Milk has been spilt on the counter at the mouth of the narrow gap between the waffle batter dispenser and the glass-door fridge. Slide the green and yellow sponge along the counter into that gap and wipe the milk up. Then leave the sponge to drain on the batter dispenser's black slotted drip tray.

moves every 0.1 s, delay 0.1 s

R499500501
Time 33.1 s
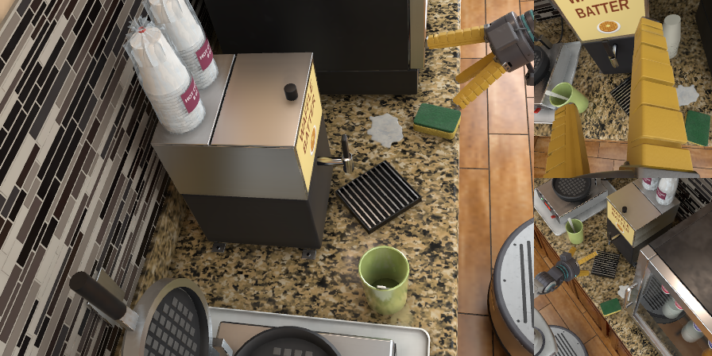C553 R542697434413549498498500600101e654637437

R500501502498502500500
R501503505495504499500
R502505508490507498500
R502506511486511498500
R503508513484513498500
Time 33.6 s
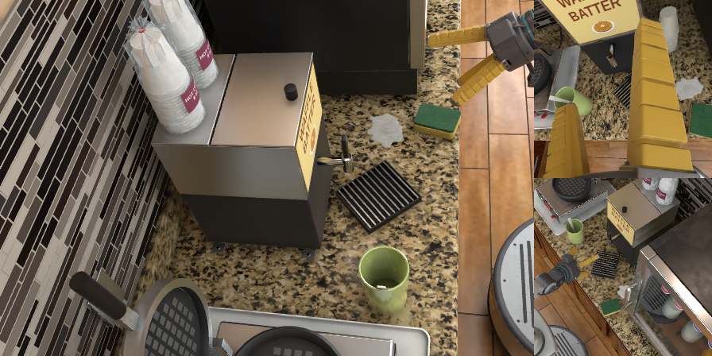C553 R543699436414550500506511599101e654637437

R504509515482514498500
R504509516481515498500
R504509516481516498500
R504509515482516498500
R504509516482516498500
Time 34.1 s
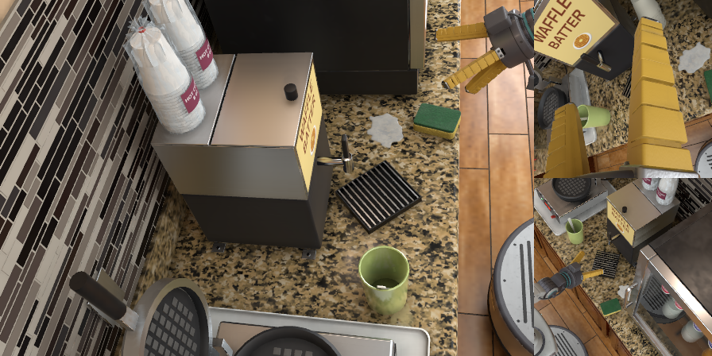C553 R546703443416553506533544584101e654637436

R505509516482516499500
R505509516482516499500
R504509515482516499500
R504509515482517500500
R504509516482517500500
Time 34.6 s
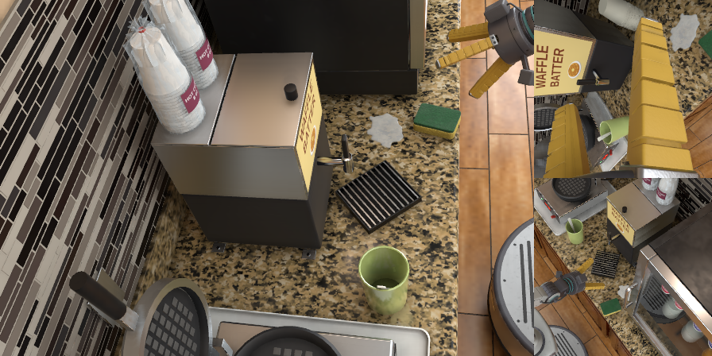C553 R549708450419557512554567550101e653637435

R504509516483517500500
R504509516483517501500
R504508516483517501500
R504508515483517501500
R504509515483517501500
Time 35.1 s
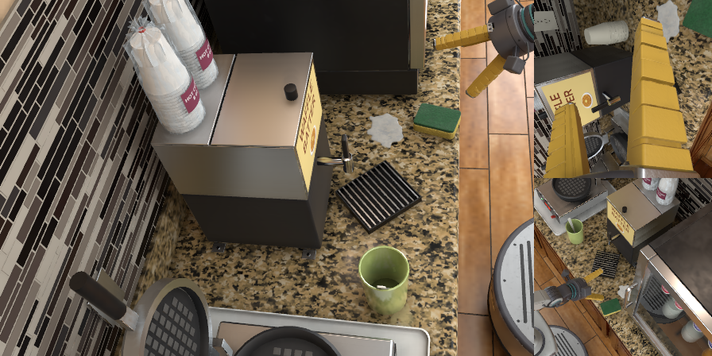C553 R551713457422560518562578511101e651637435

R504509515484516502500
R504507513486515502500
R503506511489512501500
R502505509492509501500
R501503506495506501500
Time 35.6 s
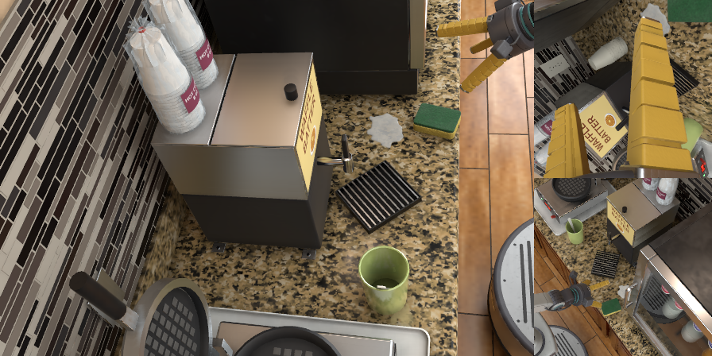C553 R554717464425563523555577469101e648637436

R500501503498502500500
hold
hold
hold
hold
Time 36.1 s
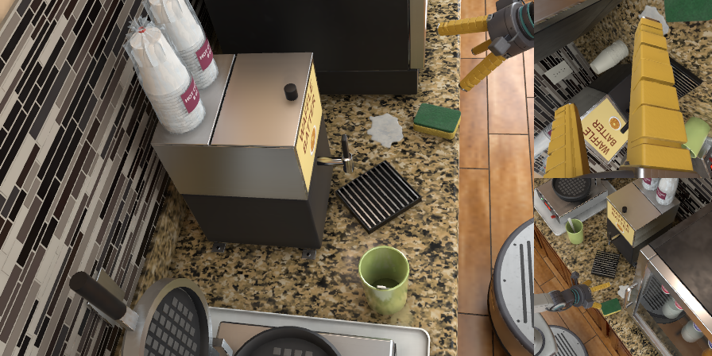C553 R554717465426563523554577465101e648637436

hold
R499500502
hold
hold
hold
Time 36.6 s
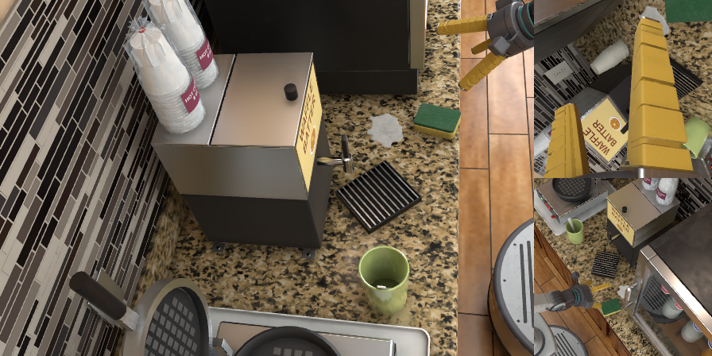C553 R554717465426563523554577465101e648637436

R499502501
R499507501e500507500
R500514501e501515500
R500519501e501519500
R499524501e497520501
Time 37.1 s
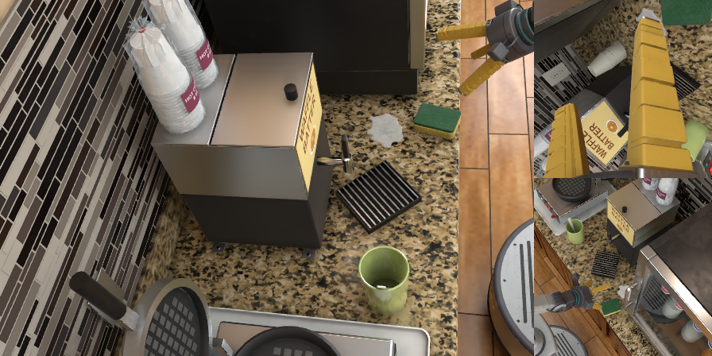C553 R554722465426563523554577465101e648640436

R499526501e496521501
R499524501e498521501
R500521501e500521500
R500520501e501520500
R500520501e500520500
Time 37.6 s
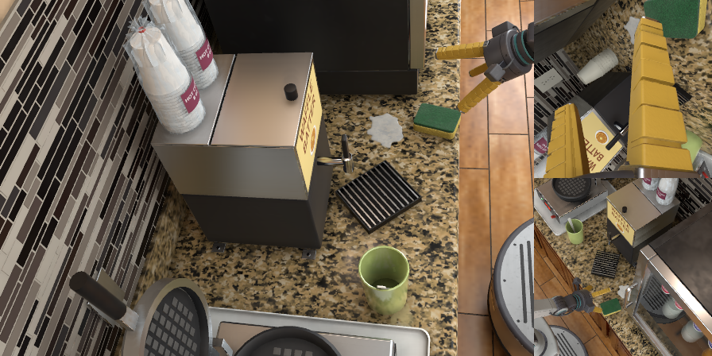C553 R554735465426563524554577465101e646651436

R499520501e500520500
R499520501e501520500
R499520501e501520500
R500520501e500520500
R500520501e501520500
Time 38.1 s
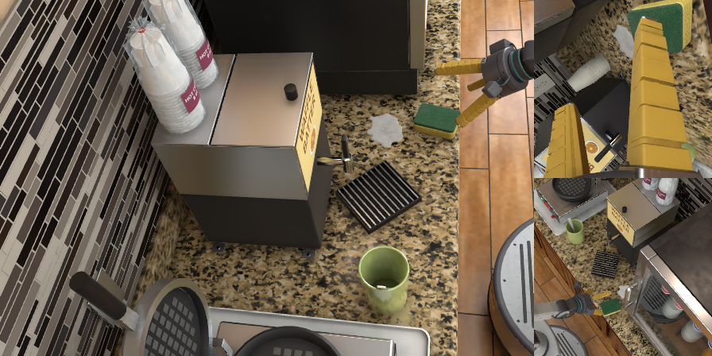C553 R554745465426563524554577465101e646663436

R499519501e502520499
R499515501e505521499
R500509500e505515498
hold
R499500501
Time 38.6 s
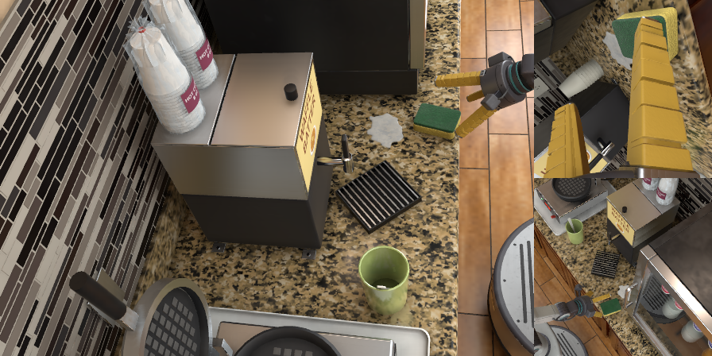C553 R554754465426563523554577465101e648673436

hold
hold
hold
R495509508503499499500
R490517515506498499500
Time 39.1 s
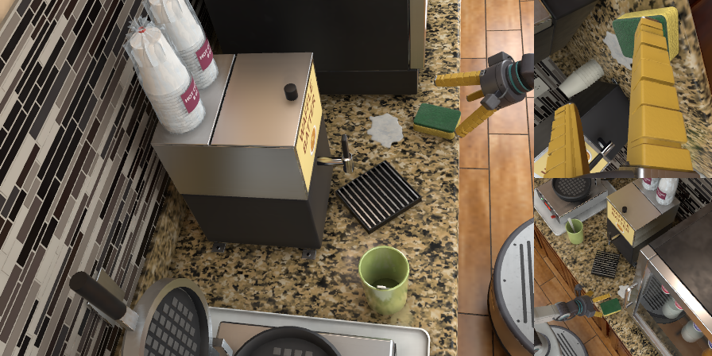C553 R554754466426563524554577466101e648673436

R487523518508497499500
R486526519508497498500
R488526515505498498500
R490522509502499499500
R491515506501500501500
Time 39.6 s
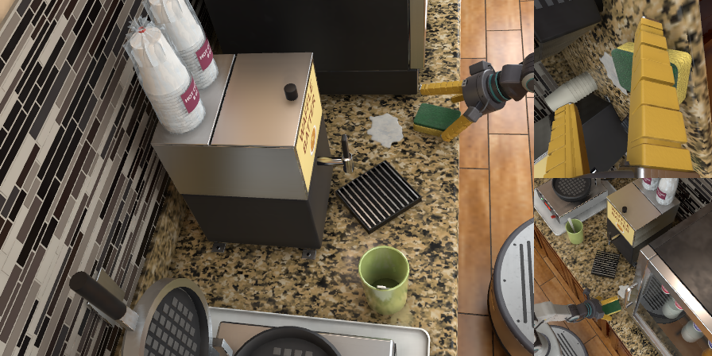C553 R547767474427562528558578477101e630675442

R490508505501500502460
R494503504501500502460
R498500502500500501460
hold
R500500502
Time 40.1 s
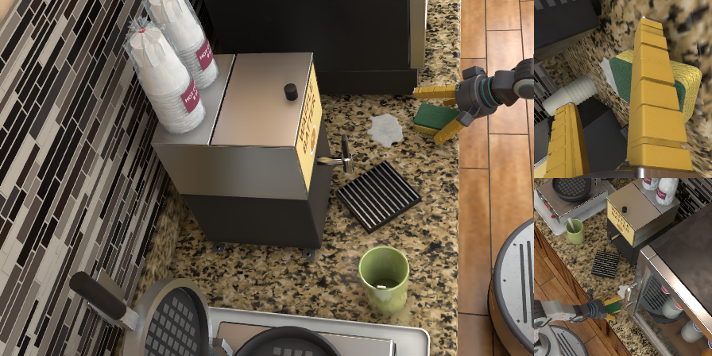C553 R544770476426560529556580478101e622677445

R500500502500500500462
hold
hold
hold
hold
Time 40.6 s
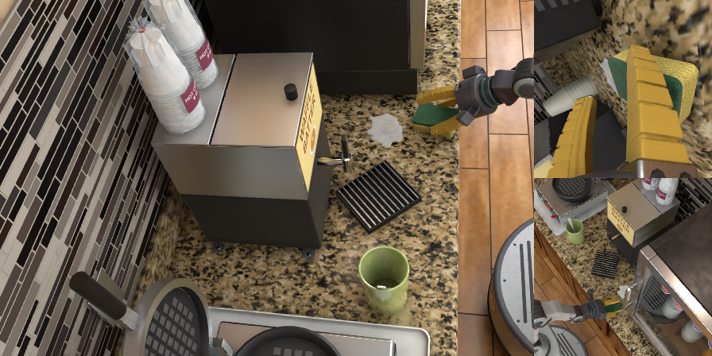C553 R544770476426560529556580478064e622677446

hold
R498504501
R494508503
R485507506
R476505510500500501500
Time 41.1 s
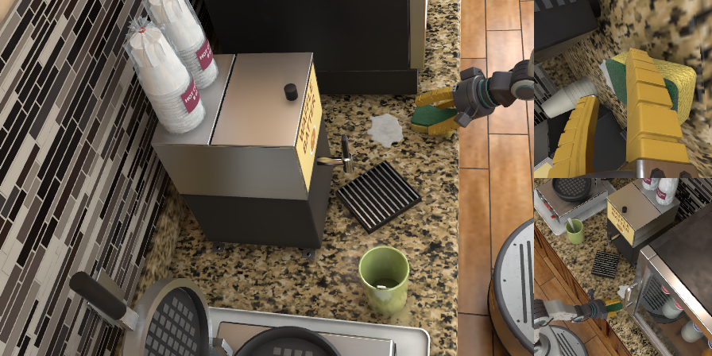C553 R542771477426560529556580478061e620677446

R471504511
R469503511500500501500
R468502509500499502500
R467503507
R467502506501499501500
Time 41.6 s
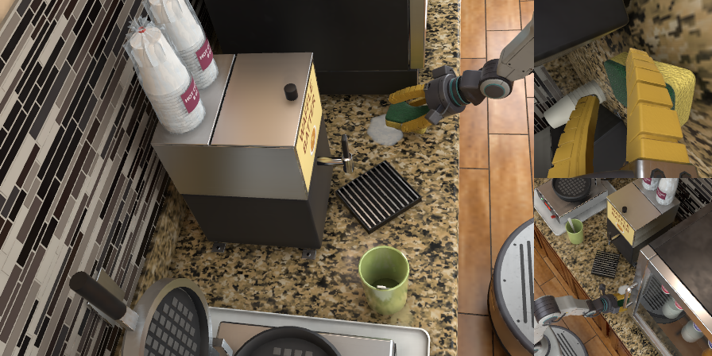C553 R527772482424559529555581479061e610682450

R468502506501499501500
R468502505500499502500
R468503503500499502500
R470503496501497501500
R474502487501496501500
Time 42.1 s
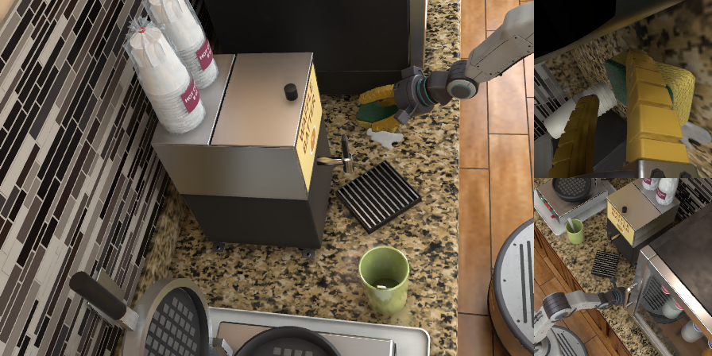C553 R510772485422557528553582481061e600688453

R482502478500495501500
R492503472500494500500
R506502472500495499500
R517502476499497499500
R526503484499498499500
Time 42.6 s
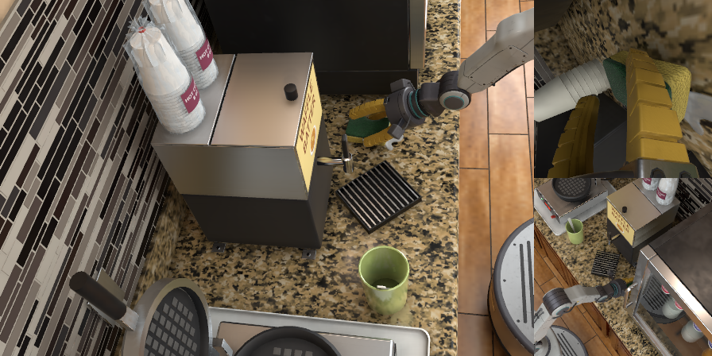C553 R506772473420556521555583486061e597689449

R530503490
R532503493499500498500
R533503494
R534503496499501498500
R533503498499501498500
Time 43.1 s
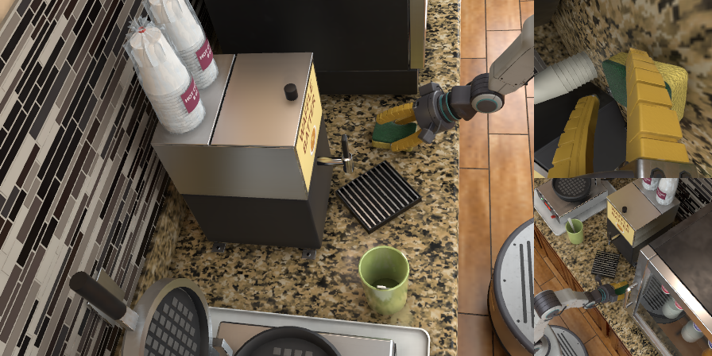C553 R520772468421557520556582486061e606683446

R531503500499501497500
R529503501500502498500
R524503502500502498500
R518503502
R511503502
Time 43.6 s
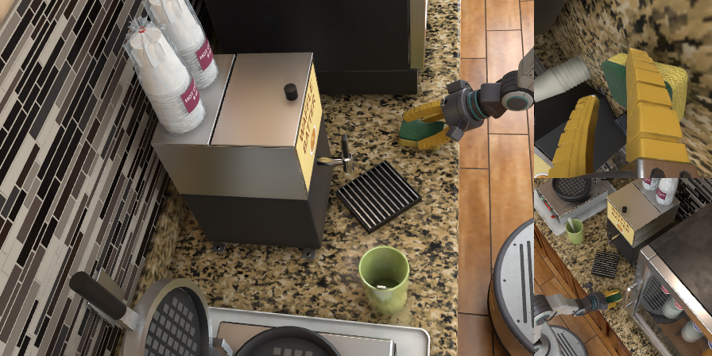C553 R536772467422559522557581484061e615679445

hold
hold
hold
R499494496499499499500
R494485491500498499500
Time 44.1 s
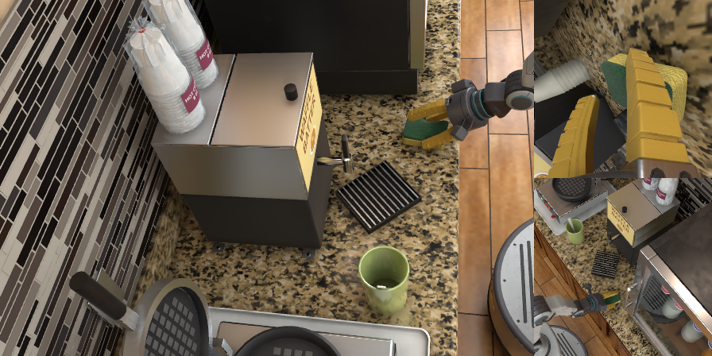C553 R537772467423560522557580484061e617678445

R488476485500495500500
R483472480500494501500
R479474474500493501500
R475480469500492501500
R473488466500491501500
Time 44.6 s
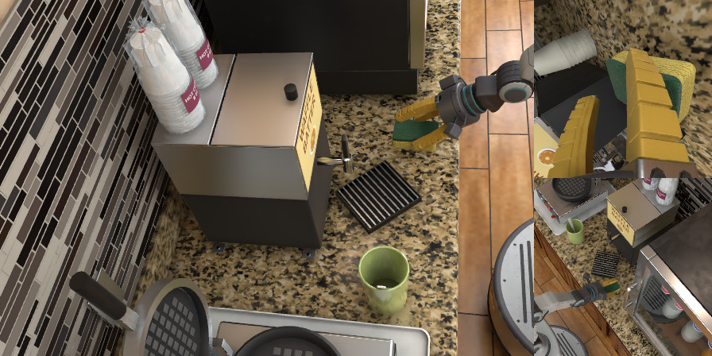C553 R529759457421559514558581490061e624676441

R472495464500491501500
R471498463500491501500
R472501463500492501500
R474507465499492502500
R476513468499493502500
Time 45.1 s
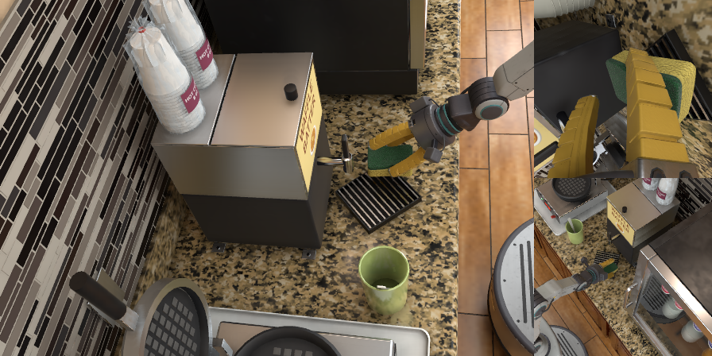C553 R513757438419558501558581500061e615679437

R482517475500495501500
R489518484500497501500
R494514491500498501500
R497510495
R499505498
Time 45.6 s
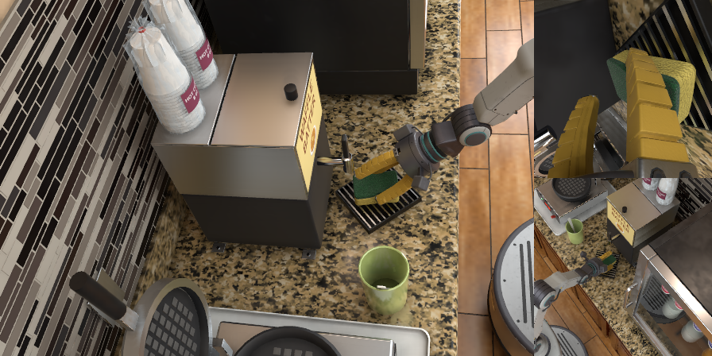C553 R505765429418557496557582504061e603684434

hold
hold
R500501500499500500534
hold
hold
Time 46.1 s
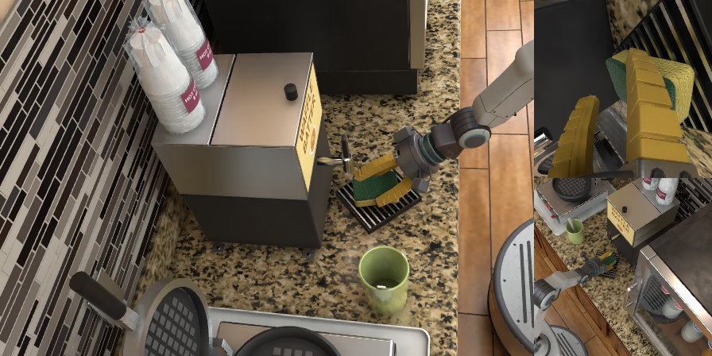C553 R505766428418557495557582503061e602685434

hold
R500500500500500500500
hold
R500500501
hold
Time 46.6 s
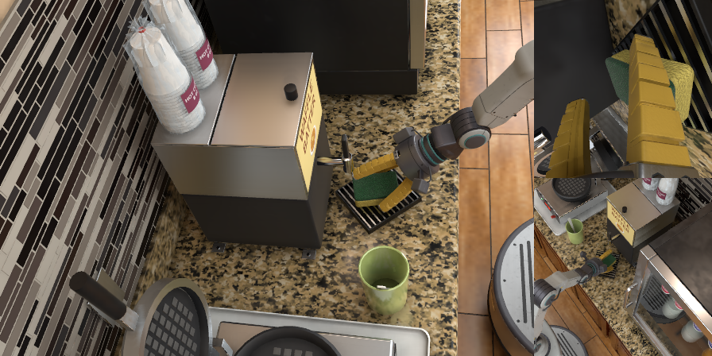C553 R505766428418557495557582503082e602685434

hold
hold
R503498500
R508494499
R515488500500499499500
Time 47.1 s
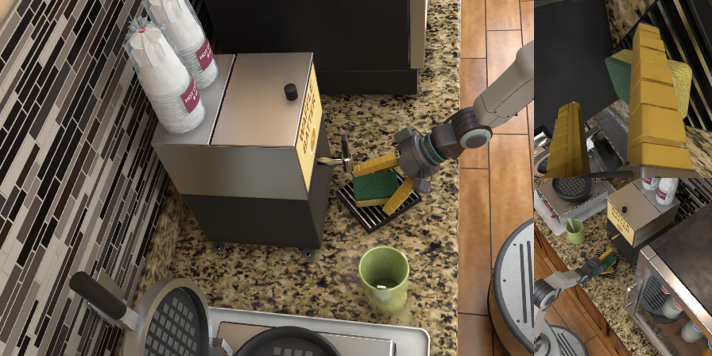C553 R506766428418557495557582503095e602685434

R522481501
R527473501
R528465502500500499500
R527462503500500498500
R524463503
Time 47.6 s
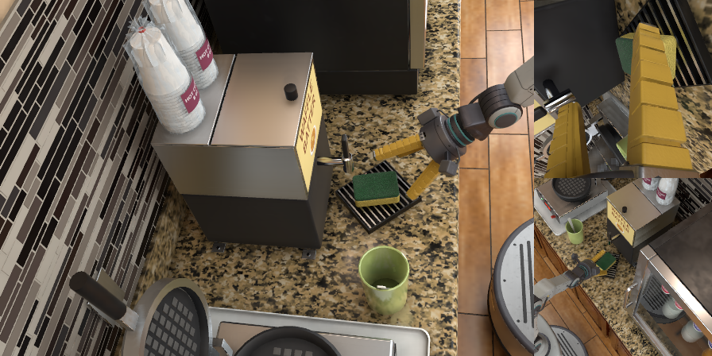C553 R519751428419558495558582504095e619677435

R519468502500500499500
R515474502500500499500
R509483502
R504493502
R500499501
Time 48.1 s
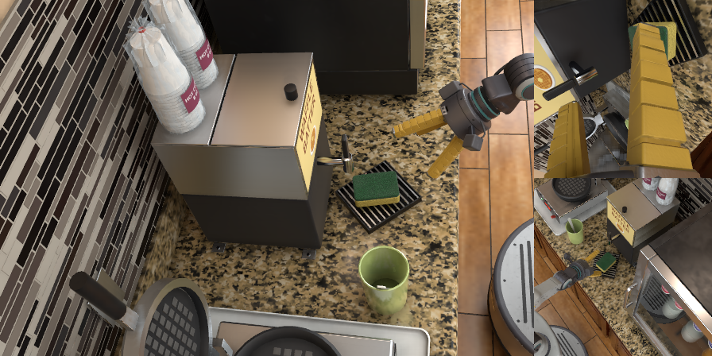C553 R528737428419559494559581504095e636673436

hold
hold
hold
hold
hold
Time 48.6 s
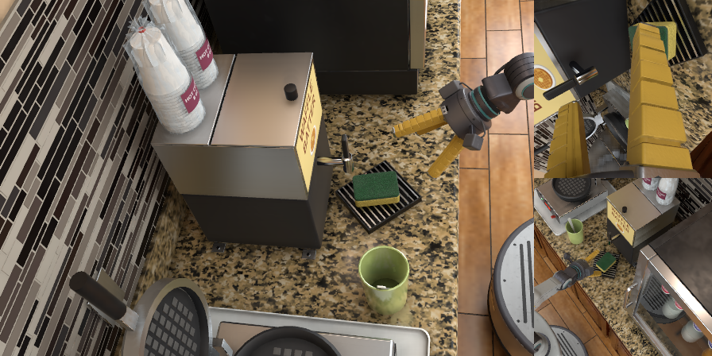C553 R528737428420559494559581504095e637673436

hold
hold
hold
hold
hold
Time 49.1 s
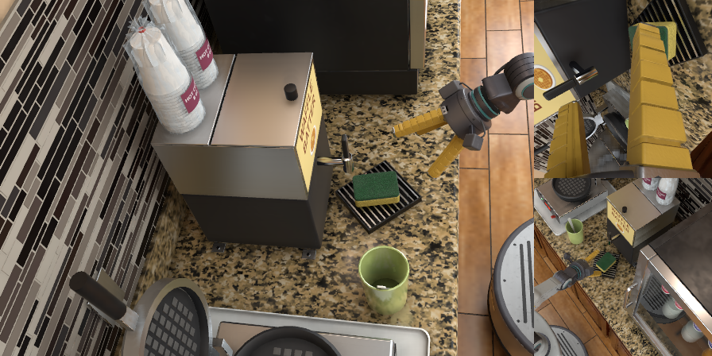C553 R528737428420559494559581504095e637673436

hold
hold
hold
hold
hold
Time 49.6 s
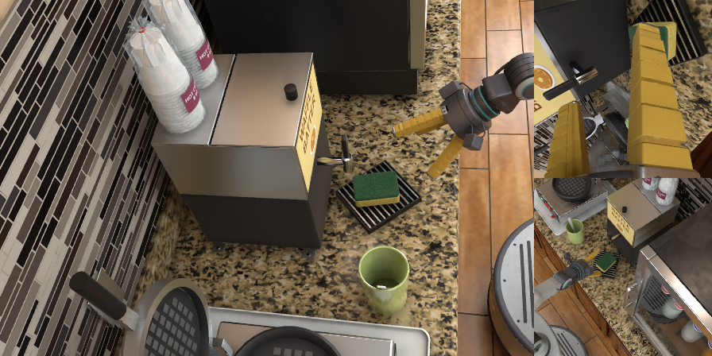C553 R528737428420559494559581504095e637673436

done
